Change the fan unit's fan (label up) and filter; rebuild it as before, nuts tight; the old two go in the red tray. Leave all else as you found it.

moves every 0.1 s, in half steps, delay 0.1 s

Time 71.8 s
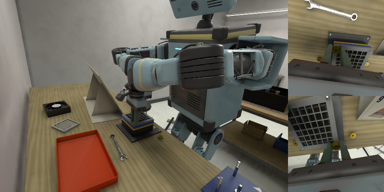C520 R501587433499600500429500570022e461522498 L496587397500600501445499583022e533511333

R500500500498396499500e496476495 L498500499501398498500e500502500
R500500500500396500500 L498500499501396498500
R500500500500396500500 L498500499500396500500
R500500500500398500500 L498500499500396500500
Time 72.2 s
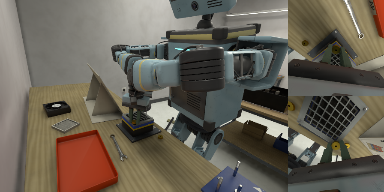C520 R501587433499600499400499500022e460518497 L496587397500600501402500521022e534512333

R500500500500398500500e499478492 L498500499498396499500
R500500500500396500500 L498500499498396499500
R500500500500396500500 L498500499500396500500
R500500500500396500500 L498500499500398500500
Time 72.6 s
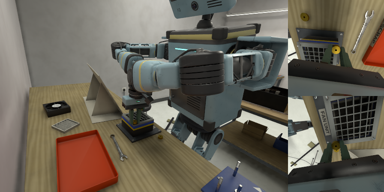C520 R501587433499600499429499430022e459513495 L496587397500600500416500446022e534514333

R500500500500398500500e500478490 L498500499500398500500
R500500500500398500500 L498500499500396500500
R500500500500396500500 L498500499500396500500e503502500
R500500500500396500500 L498500499500396500500
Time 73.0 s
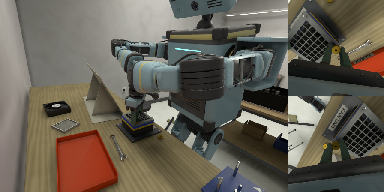C520 R501587433499600499508499400022e459508494 L496587397500600501487501401022e535516332

R500500500500398500500 L498500499500398500500
R500500500500398500500 L498500499500398500500
R500500500500396500500e501480488 L498500499500396500500
R500500500500396500500 L498500499500396500500
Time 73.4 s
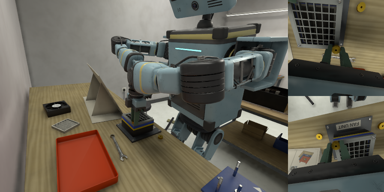C520 R501587433499600499569500427022e460506493 L496587398500600501552501415022e535518332

R500500500500396500500 L498500499500398500500
R500500500500398500500 L498500499500398500500e502506501
R500500500500398500500 L498500499500396500500
R500500500500404500500 L498500499501404498500
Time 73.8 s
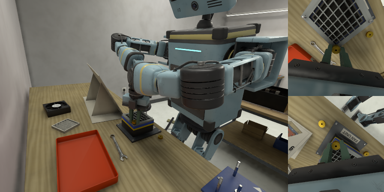C520 R501587433499600499600501506022e460501490 L496587398500600500599500485022e536520332

R500500500500440500500 L498500499501440498500
R500500500500478500500 L498500499500478500500
hold
hold
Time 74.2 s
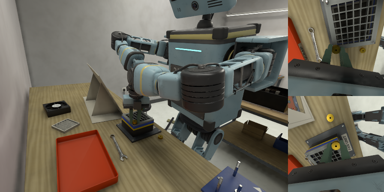C520 R501587433499600499591501542022e460500490 L496587398500600501598500522022e536522332

R500500500500544500510e500502497 L498500499500544500510
R500500500500586500508 L498500499500586500508
R500500500500602500500 L498500499500604500500
R500500500500604500500 L500498500500604500500e498480503
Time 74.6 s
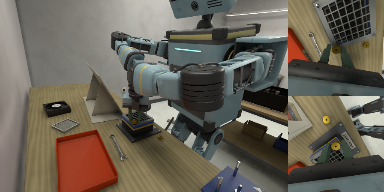C520 R501587433499600499599501512030e460500490 L495587397500600501600500492030e536521332

R500500500500602500500 L502500501500602500500
R500500500500602500500 L502500501500604500500
R500502500500604500500 L502502501500604500500
R498500499502604501500e498514503 L498498499502604501500
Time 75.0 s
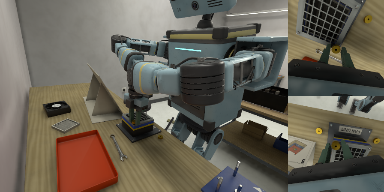C520 R501587433500600499580500439030e460505492 L496587397501600500565500424030e535518332

R500500500500602500500 L500500500502602501500
R500500500500602500500 L500502500500602500500e496486502
R500500500500602500500 L500500500499602502500
R500500500500604500500 L500498500500604500500
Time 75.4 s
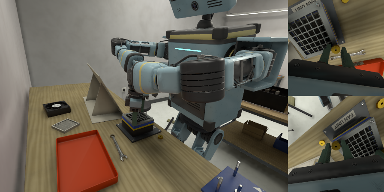C520 R501587433499600499514499401030e459509494 L496587397500600501493501400030e534516332

R500502500500602500500e499516504 L500500500500604500500
R500500500500602500500 L500500500500604500500
R500500500500602500500 L500500500500602500500
R500500500500604500500 L500498500500602500500e499486502
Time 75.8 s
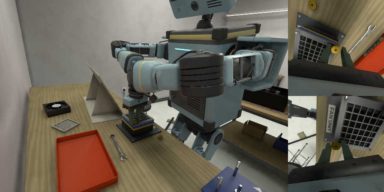C520 R501587433499600499441499419030e459513495 L496587397500600500425500434030e534514333

R502500501500604500500 L500500500500602500500
R500500500500604500500 L500500500502604501500
R500502500501602498500e502516504 L500502500500604500500
R500500500500602500500 L500500500500602500500
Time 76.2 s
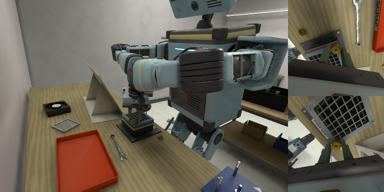C520 R501587433499600499401499484030e460517497 L496587397500600501400500505030e534512333

R500498500500602500500 L500500500500602500500
R500500500500588500488 L500500500500588500488
R500500500500516500500 L500500500500516500500e499492502
R500500500500440500500 L500500500500440500500
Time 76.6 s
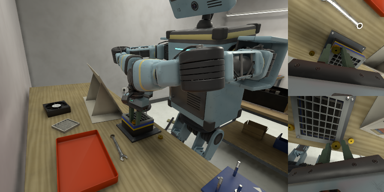C520 R501587433499600499417500555024e460521498 L496587397500600500430500572023e533511333

R500500500500404500500e497476490 L500500500500404500500
R500500500500396500500 L500500500500396500500
R500500500500396500493 L500500500500396500494
R500500500500398500504 L498500499500398500500
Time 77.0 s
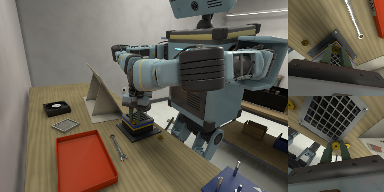C520 R501587433499600499401499489022e460517497 L496587397500600500401500510023e534512333

R500500500500398500500e500476490 L498500499500398500500
R501500498500396500500 L498500499500396500500
R501500498500396500500 L498500499500396500500
R501500498500398500500 L498500499500396500500e501504498
